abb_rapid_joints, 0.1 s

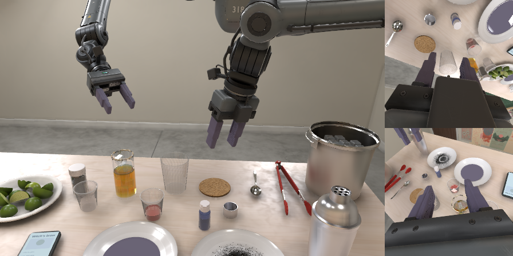R joints 47 99 -89 121 -6 27 -129, 359 -317 280, 41 76 -50, 88 -48 -1, 58. L joints 78 22 -93 108 -71 -9 -138, 383 -11 242, -4 -26 -97, 76 -64 14, 48. Torso joints 708. Base. Camera 987 182 545, -84 -37 -40, -41 91 0
T_ROB_R: MoveAbsJ [46.8,98.6,-89.4,121.4,-5.7,26.9,-128.7], vmax, fine, tool0;
T_ROB_R: g_MoveTo 58.0;
T_ROB_L: MoveAbsJ [78.1,21.9,-93.0,107.8,-71.4,-9.2,-138.1], vmax, fine, tool0;
T_ROB_L: g_MoveTo 48.4;
Set_torso [708.4];
Set_base [0.0,0.0,0.0];

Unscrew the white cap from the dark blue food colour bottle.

T_ROB_R: MoveAbsJ [44.6,89.4,-92.4,116.7,-0.6,28.7,-132.2], vmax, fine, tool0;
T_ROB_L: MoveAbsJ [81.2,12.1,-102.0,97.0,-70.0,-8.2,-142.1], vmax, fine, tool0;
Set_base [0.0,0.1,0.0];
